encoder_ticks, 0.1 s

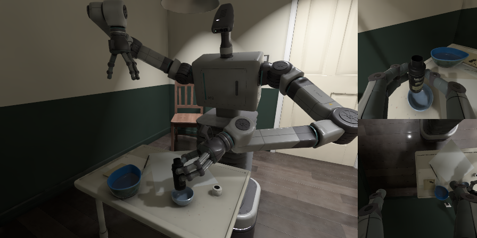R joints 155 54 -118 88 -65 102 120, 582 -304 354, 0 0 -100, 0 100 0, 126, tips 0 -75 146, 12 74 147, -12 74 147. L joints 67 45 -75 109 3 -30 140, 734 53 102, 76 -54 -36, -62 -76 -18, 27, tips 0 21 145, 12 -23 147, -12 -23 147. Torso joints 111. Camera 1128 276 380, -84 -48 -27, -49 87 -1
3810,2658,701,3044,1312,3204,3411,126,0,-75,146,12,74,147,-12,74,147,2811,2561,1199,3291,2079,1703,3646,27,0,21,145,12,-23,147,-12,-23,147,111

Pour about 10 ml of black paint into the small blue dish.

3810,2658,702,3044,1312,3204,3411,126,0,-75,146,12,74,147,-12,74,147,2849,2617,1168,3311,2106,1691,3596,12,0,9,141,12,-13,144,-12,-12,144,111
